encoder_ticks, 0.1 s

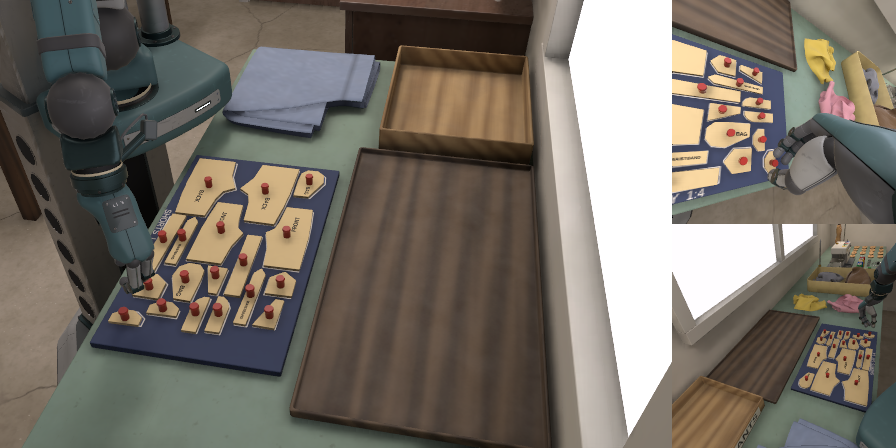R joints 34 11 126 25 -24, 397 -225 94, -37 -5 -93, 91 -22 -35, 16, tips 15 31 124, 24 63 125, 6 63 125. Torso joints 556. Base. Camera 1023 -493 738, -50 55 -67, 74 67 0
2432,2175,3484,2333,1774,16,15,31,124,24,63,125,6,63,125,556,0,0,2048

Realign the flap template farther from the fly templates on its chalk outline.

2470,2197,3501,2258,1931,16,15,31,124,24,63,125,6,63,125,556,0,0,2048
